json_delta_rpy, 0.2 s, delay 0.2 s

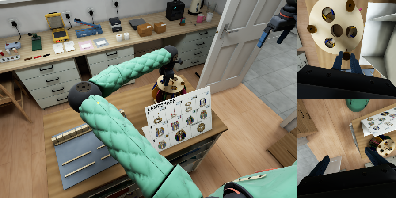R 630 -393 536, 0 0 -100, 0 100 0, 110. L 799 49 231, 0 0 -100, -100 9 0, 23. Base. Camera 107 410 970, 61 -22 -76, -31 -95 3

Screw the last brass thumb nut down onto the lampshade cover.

{"left": {"position": {"x": -0.6, "y": 0.3, "z": -8.5}, "rotation": {"roll": 0.0, "pitch": 0.1, "yaw": 7.0}, "grip": 0.11}}
